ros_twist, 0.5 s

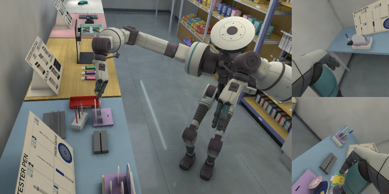R 791 -494 205, 18 -19 -97, 70 71 -1, 23, tips 23 28 153, 22 86 154, 9 56 78. L 724 134 290, 0 0 -100, -100 0 0, 119, tips 22 14 152, 30 -130 154, 6 -130 154. Base. Camera 1601 214 887, -74 -38 -55, -50 86 8

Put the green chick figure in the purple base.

right_twist: {linear: {x: -0.044, y: 0.015, z: -0.029}, angular: {x: -0.17, y: -0.16, z: 0.00}}
right_gripper: {position: 0.008}
right_thumb: {thumb_x: 0.000, thumb_y: 0.000, thumb_z: 0.000}
right_index: {index_x: 0.000, index_y: 0.000, index_z: 0.000}
right_middle: {middle_x: 0.000, middle_y: 0.000, middle_z: 0.000}
left_twist: {linear: {x: 0.000, y: 0.000, z: 0.000}, angular: {x: 0.00, y: 0.00, z: 0.00}}
left_gripper: {position: 0.119}
left_thumb: {thumb_x: 0.000, thumb_y: 0.000, thumb_z: 0.000}
left_index: {index_x: 0.000, index_y: 0.000, index_z: 0.000}
left_middle: {middle_x: 0.000, middle_y: 0.000, middle_z: 0.000}
cmd_vel: {linear: {x: 0.000, y: 0.000}, angular: {z: 0.000}}
